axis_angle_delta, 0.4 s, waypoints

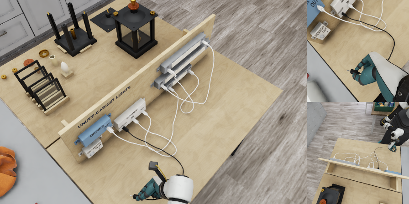R 389 -273 101, 48 63 -61, 18 -76 -63, 2, tips 17 34 124, 16 57 125, 6 45 63, -10 43 56, -22 42 51. Base. Camera 226 -82 1058, 27 -50 -82, -88 -47 0

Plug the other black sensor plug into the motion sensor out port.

position: 7.9 -3.6 -0.2; rotation: 0.07 -0.10 -0.99 18.0; gripper: 0.0; thumb: 0.0 1.0 -0.3; index: 0.2 -1.1 -0.4; ring: 0.0 0.0 0.0; little: 0.0 0.0 0.0
